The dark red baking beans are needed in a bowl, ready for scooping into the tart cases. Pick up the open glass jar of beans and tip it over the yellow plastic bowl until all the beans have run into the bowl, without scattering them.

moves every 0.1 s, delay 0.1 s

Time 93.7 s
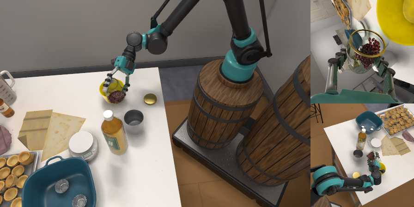C554 R454678395465541416566574508075

R498498505490500496500
R499497505491500496500
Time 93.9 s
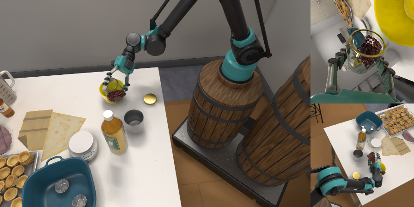C554 R453678397466533412570572500075

R499496505491500496500
R499496505491500496500
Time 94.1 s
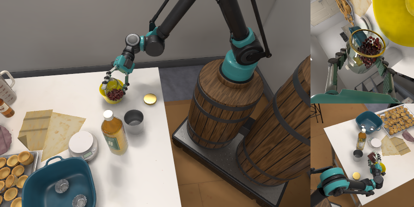C554 R453678397467529410571570497075

R499496505491500497500
R498496505491500497500
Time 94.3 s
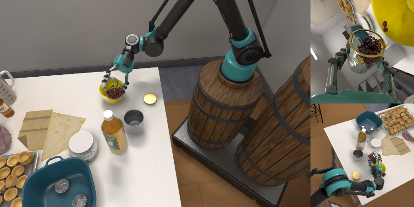C554 R452677399468524408573567492075

R498495506491500496500
R498495506491500496500
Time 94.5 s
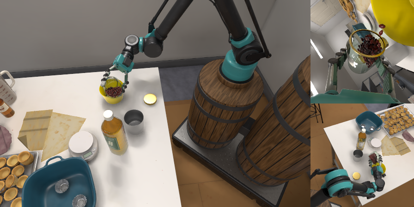C554 R452676400468519407575565487075

R499495506491500497500
R499496506491500497500
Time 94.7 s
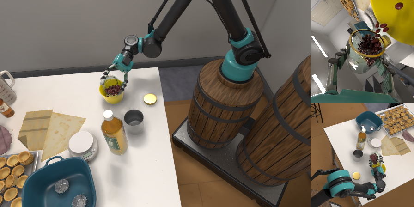C554 R451675401468513406577562483075

R498496506491500496500
R498495507491500496500
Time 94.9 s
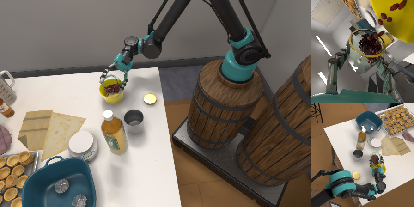C554 R451674402469508405578559479075

R498495507491500497500
R498495507490500497500
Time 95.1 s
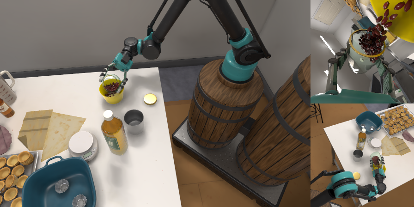C554 R450673404469502405580554475075

R498494507490500496500
R497493508490500496500
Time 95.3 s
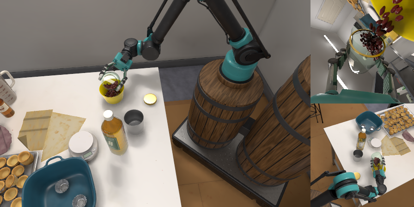C554 R449672405469496405581550471075

R497492508489499496500
R497492509488499495500
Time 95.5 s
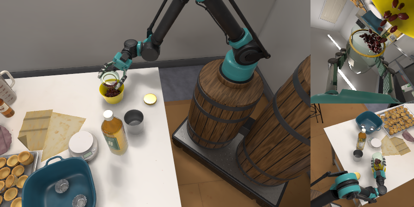C554 R448670407468488406583544467075

R497492510487500495500
R497491510487500495500
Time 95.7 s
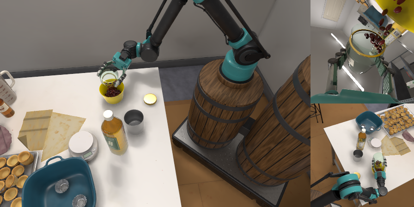C554 R448668409469483407585539464075

R497491509487500495500
R497491508488500495500
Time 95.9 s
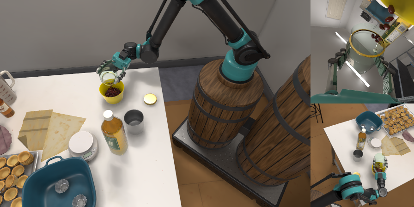C554 R447667411468475409586532461075

R498493507490500496500
R499495505493500497500
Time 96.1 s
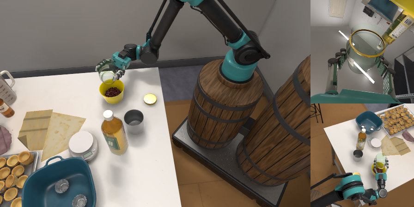C554 R446665413466468411587525458075

R500497502496500499500
hold
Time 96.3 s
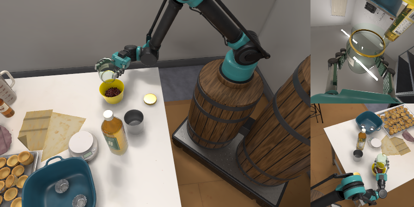C554 R446663414466464413588520457075

hold
hold
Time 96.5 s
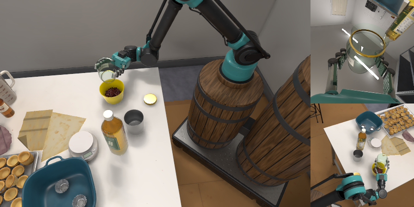C554 R446663414466463414588520457075

R501496500502500501500
R502490500505500502500
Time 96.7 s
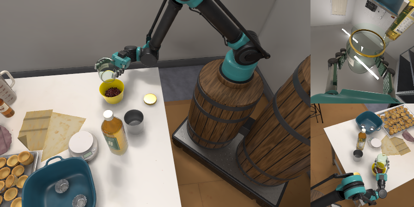C554 R446663414466463413588520457075

R503484499508500503500
R506479497511500504500
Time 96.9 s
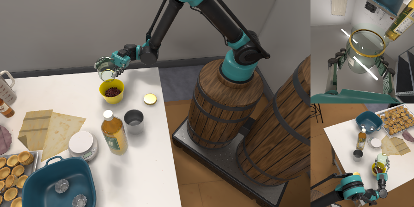C554 R446660414466467412588524458075

R511476494513499506500
R516475491515498507500
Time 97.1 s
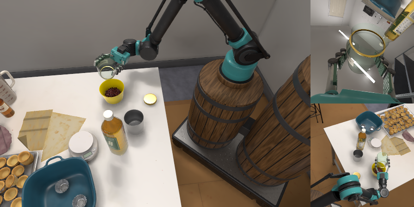C554 R447657414467472410587528460075

R522479488516498508500
R526484486517497508500
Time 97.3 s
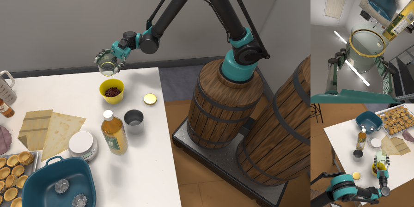C554 R450652412470481407586537465075

R528488484517496508500
R528492483516496508500
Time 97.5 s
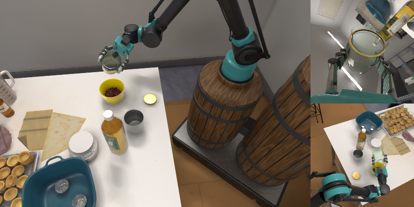C554 R455648409473491404584546472075

R528496482516496509500
R527499482516496509500
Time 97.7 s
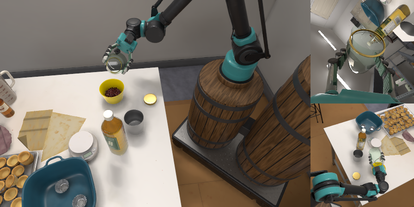C554 R461646405476502403582554481075

R527500481516496509500
R526501481516496509500
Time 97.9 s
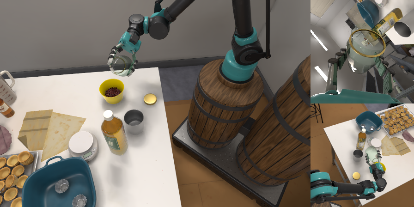C554 R467646401478512403578562490075

R526502481516496509500
R525503481516496510500
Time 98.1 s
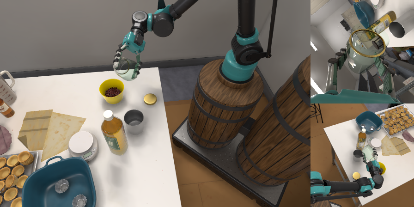C554 R472646396480523405574567501075

R524504480515495510500
R524505479515495510500
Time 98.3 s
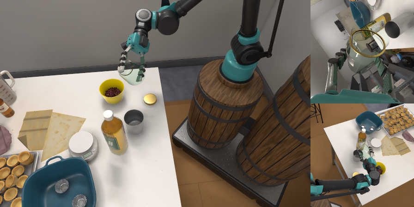C554 R477647392481533407569572511075

R523506479515495510500
R522506479515495511500
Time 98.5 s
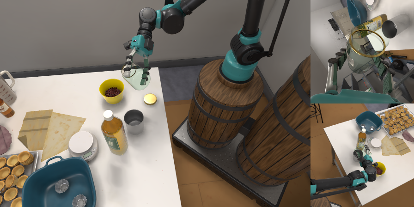C554 R482648388482542411563575522075

R520506478514495511500
R519507478514495511500
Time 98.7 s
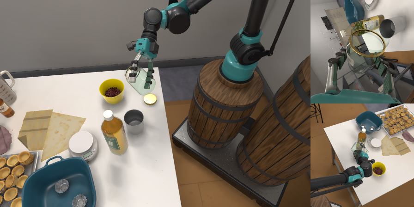C554 R487649383482550416555576533075

R518508477514495512500
R517508477514495512500
